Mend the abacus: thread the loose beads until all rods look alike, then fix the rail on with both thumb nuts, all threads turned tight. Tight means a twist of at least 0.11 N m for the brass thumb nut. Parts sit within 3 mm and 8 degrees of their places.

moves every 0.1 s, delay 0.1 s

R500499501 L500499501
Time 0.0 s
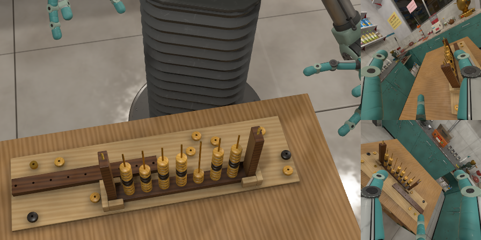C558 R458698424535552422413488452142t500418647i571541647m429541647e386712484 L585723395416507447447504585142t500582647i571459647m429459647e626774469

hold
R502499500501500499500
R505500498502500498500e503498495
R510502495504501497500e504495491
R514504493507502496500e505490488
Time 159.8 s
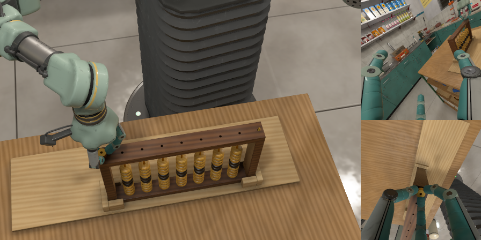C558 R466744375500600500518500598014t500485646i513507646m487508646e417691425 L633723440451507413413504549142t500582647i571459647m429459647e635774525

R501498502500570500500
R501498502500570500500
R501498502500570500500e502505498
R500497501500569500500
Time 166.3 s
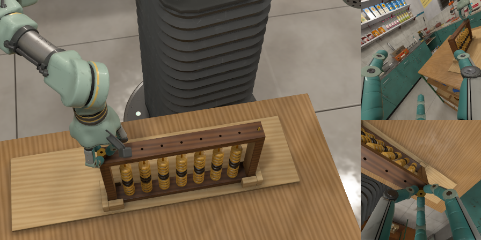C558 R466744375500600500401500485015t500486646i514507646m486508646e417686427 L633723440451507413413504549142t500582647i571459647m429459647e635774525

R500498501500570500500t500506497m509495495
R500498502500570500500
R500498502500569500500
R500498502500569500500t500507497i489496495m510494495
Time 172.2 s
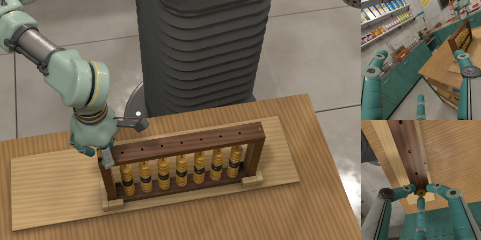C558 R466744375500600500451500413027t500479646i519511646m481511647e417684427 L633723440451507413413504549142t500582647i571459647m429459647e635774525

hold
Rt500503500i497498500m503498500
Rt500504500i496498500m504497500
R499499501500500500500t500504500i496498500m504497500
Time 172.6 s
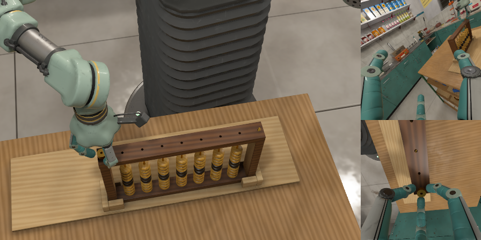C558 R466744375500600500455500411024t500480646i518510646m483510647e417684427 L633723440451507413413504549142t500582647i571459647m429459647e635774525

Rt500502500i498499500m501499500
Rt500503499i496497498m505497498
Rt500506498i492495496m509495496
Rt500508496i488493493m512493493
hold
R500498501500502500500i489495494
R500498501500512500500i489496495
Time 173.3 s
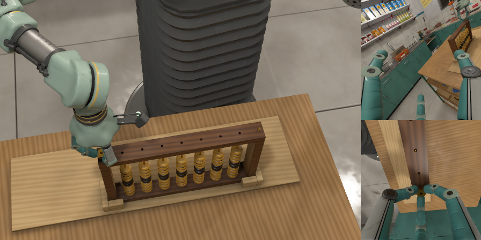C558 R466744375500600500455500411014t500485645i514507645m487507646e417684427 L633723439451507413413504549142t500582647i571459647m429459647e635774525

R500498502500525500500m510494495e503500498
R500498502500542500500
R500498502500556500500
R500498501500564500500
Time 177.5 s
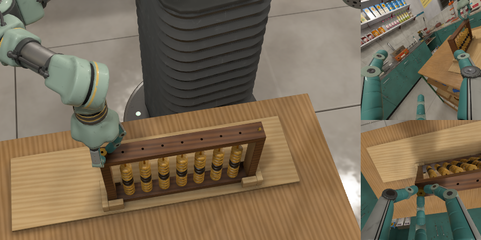C558 R466744375500600500586500449015t500484646i514507646m486507646e417698424 L633723439451507413413504549142t500582647i571459647m429459647e635774525

Rt500497499i503502499m497502499
Ri502501500
Ri502501500m497502500
Rt500498501i502501501
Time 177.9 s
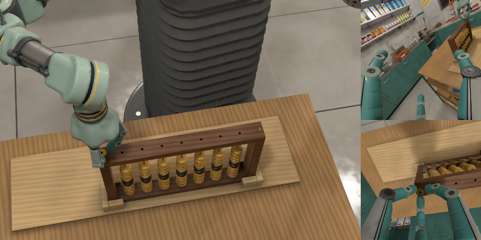C558 R467743375500600500586500449022t500481645i517509645m483509646e417698424 L633723440451507413413504549142t500582647i571459647m429459647e635774525

R499500501500498500500t500498501i502502501
R499499502500488500500m499501501
R500498502500476500500
R500497501500459500500t500499500
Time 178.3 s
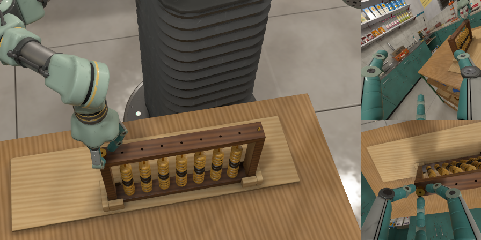C558 R466743375500600500588500452026t500479646i518510646m482510646e417698424 L633723440451507413413504549142t500582647i571459647m429459647e635774525

R500497501500446500500
R500497501500437500500
R500498501500434500500
R500499501499433500500
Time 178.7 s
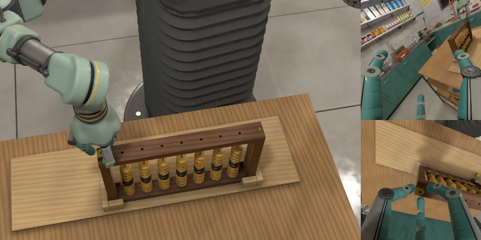C558 R467743375500600500600500505027t500478646i518511646m481511647e417695424 L633723440451507413413504549142t500582647i571459647m429459647e635774525

R499499501499433500500
R499499502500433500500
R499499502500433500500
R500499501500433500500
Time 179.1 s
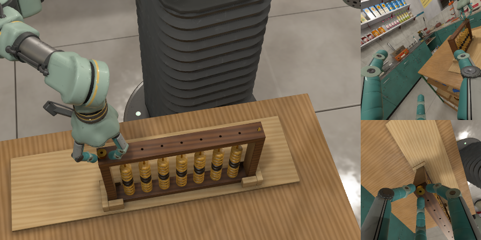C558 R466743375500600500568500573027t500478646i518511646m481511647e417693425 L633723440451507413413504549142t500582647i571459647m429459647e635774525

R500499501500433500500
R500498501500433500500
R500498501500433500500
R500498501500433500500
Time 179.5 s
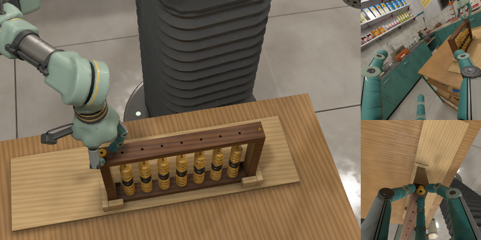C558 R467743375500600500498500600027t500478646i518511646m481511647e417690425 L633723440451507413413504549142t500582647i571459647m429459647e635774525

R499499501500433500500
R499499502500432500500
R499499502499432499500
R500499502500433499500e502491501
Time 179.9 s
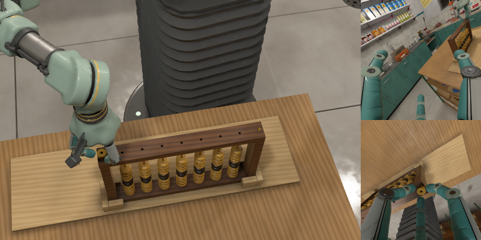C558 R466743375500600500429500570027t500478646i518511646m481511647e417688426 L633723440451507413413504549142t500582647i571459647m429459647e635774525

R500499501500433500500
R500499501500433500500
R500498501499433500500
R500499501500433500500
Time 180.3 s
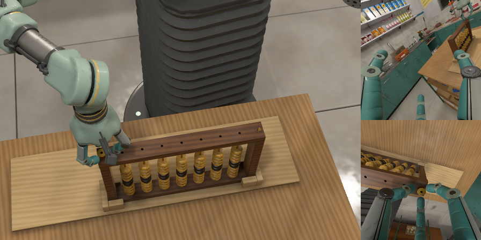C558 R466743375500600500400500500027t500478646i518511646m481511647e417685426 L633723440451507413413504549142t500582647i571459647m429459647e635774525

R500499501500434500500
R499500501500442500500
R500500501500454500500
R499500501500471500500
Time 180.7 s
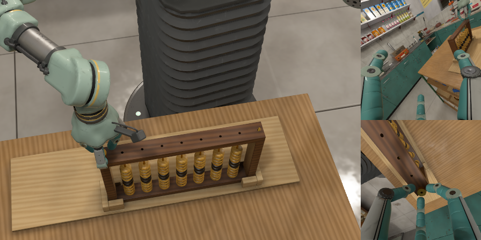C558 R467743375500600500427500432027t500478646i518511646m481511647e418683427 L633723440451507413413504549142t500582647i571459647m429459647e635774525

hold
hold
hold
hold
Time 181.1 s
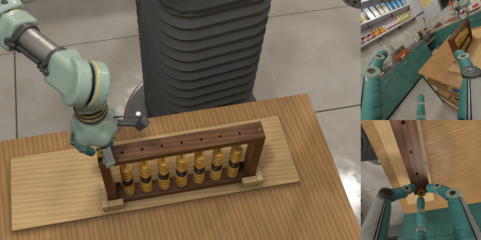C558 R466744375500600500446500416027t500478646i518511646m481511647e418683427 L633723440451507413413504549142t500582647i571459647m429459647e635774525

hold
hold
R500499501
R500500501
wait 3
R499499501
Rt500503500i497498500m504498499
R499500501t500504500i496498500m505497499
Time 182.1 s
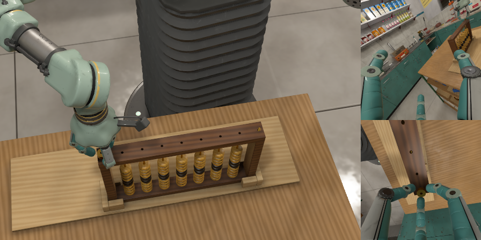C558 R466744375500600500446500416026t500479646i518510646m482510647e418683427 L633723440451507413413504549142t500582647i571459647m429459647e635774525

Ri496498500m505498500
R500499501t500504500i496498500m504498500
Rt500500501i499500500m501500500
Rt500502499i495497498m504498498
Rt500506497i490494495m509495495
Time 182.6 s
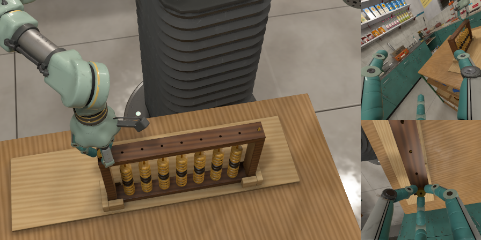C558 R466744375500600500446500416017t500484646i514508647m486508646e418683427 L633723440451507413413504549142t500582647i571459647m429459647e635774525

Rt500510494i485492491m514492491
R500499501500502500500t500509496m514492492
R500498502499511500500t500508496i487493492
R500498502499523500500
R500498502500538500500i488494493
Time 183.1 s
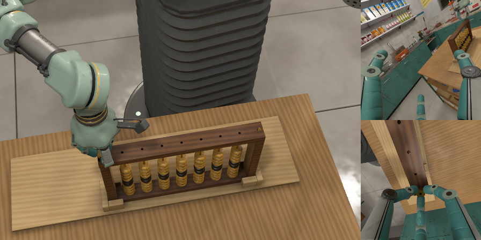C558 R466744375500600500441500419014t500485645i513507645m487508646e418683427 L633723439451507413413504549142t500582647i571459647m429459647e635774525

R500498501500549500500
R500498501500549499500
R501498501500544500500
R500498502500542500500
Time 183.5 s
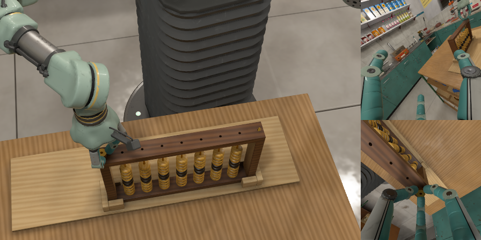C558 R466744375500600500407500464014t500485645i513507646m487508645e417685427 L633723439451507413413504549142t500582647i571459647m429459647e635774525

R501498502500543500500
R501498502500539500500
R501498502500532500500
R500498501500520500500
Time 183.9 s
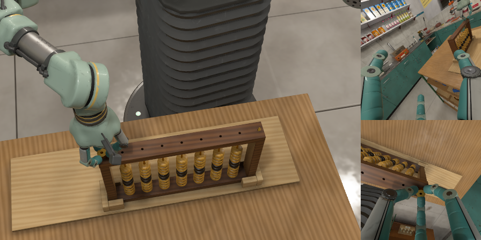C558 R466745375500600500400500504014t500485645i514507646m487508645e417686426 L633723439451507413413504549142t500582647i571459647m429459647e635774525

hold
Ri486494492m511491493
hold
hold
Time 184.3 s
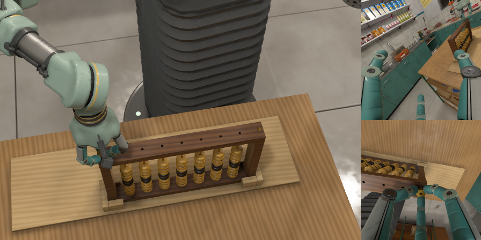C558 R466745375500600500401500517014t500485645i513507646m487508645e417687426 L633723440451507413413504549142t500582647i571459647m429459647e635774525

R501498502500505500500t500511495i483492490m515489490
R501498502500509500500t500511494i482492489m517489489
R501498502500513500500
R500497502500514500500t500511494
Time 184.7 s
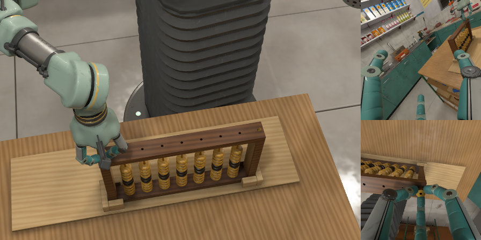C558 R466745375500600500403500523013t500485645i513507645m487508645e417687426 L633723439451507413413504549142t500582647i571459647m429459647e635774525

R500497502499516500500
R501497501499518500500
R501498501500518500500
R500498501500517500500
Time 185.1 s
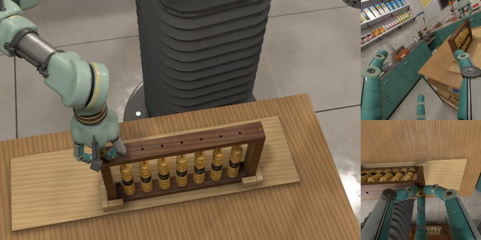C558 R466745375500600500409500541013t500485645i513507645m488508645e417687426 L633723439451507413413504549142t500582647i571459647m429459647e635774525

R500497501500514500500
R500497501500511500500
Ri482492489m516487489
hold
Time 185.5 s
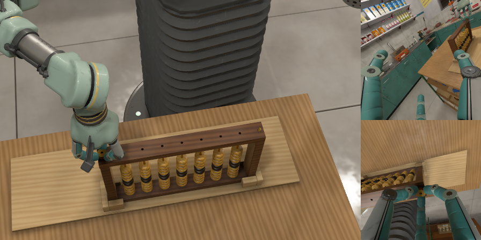C558 R466745375500600500416500555013t500485645i513507645m488508645e417688426 L633723440451507413413504549142t500582647i571459647m429459647e635774525

hold
R501498502
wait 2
R500497502500505500500
R500497501500509500500
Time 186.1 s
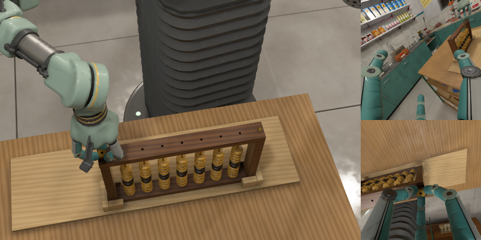C558 R466745375500600500417500556013t500485645i513507645m488508645e417688426 L633723440451507413413504549142t500582647i571459647m429459647e635774525

R500498501500513500500
R501498501499514500500
R500498502499516500500
R500498502500518500500t500512494m514487490
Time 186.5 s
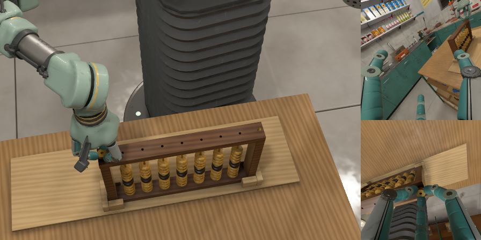C558 R466745375500600500424500565013t500485645i512507645m488508645e417688426 L633723439451507413413504549142t500582647i571459647m429459647e635774525

R500498502500518500500
R501497501500517500500
R501497501500514500500e504496498
R500498501500511500500
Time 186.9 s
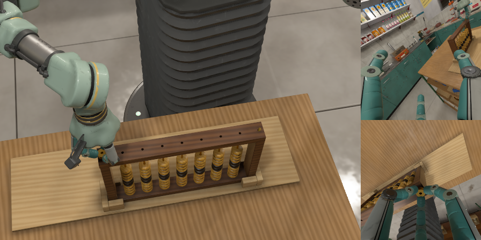C558 R466745375500600500439500579013t500485645i512508645m488508645e417689426 L633723440451507413413504549142t500582647i571459647m429459647e635774525

R500497501500507500500
Ri483491490
hold
hold
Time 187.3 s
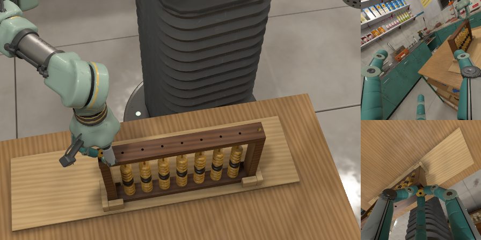C558 R466744375500600500447500585013t500485645i512507645m488508645e417688426 L633723440451507413413504549142t500582647i571459647m429459647e635774525

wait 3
R501497502
Ri484490490m514486489
hold
hold
R501497501500505500500
R501497501500509500500
R500497501500513500500t500513493m513486490
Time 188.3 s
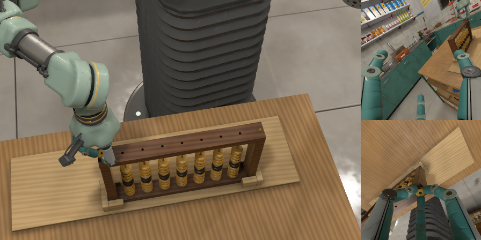C558 R466744375500600500449500586013t500484645i513506645m488507645e417688426 L633723439451507413413504549142t500582647i571459647m429459647e635774525

R500497502500514500500
R500497502500516500500
R500497502500518500500
R500497501500518500500
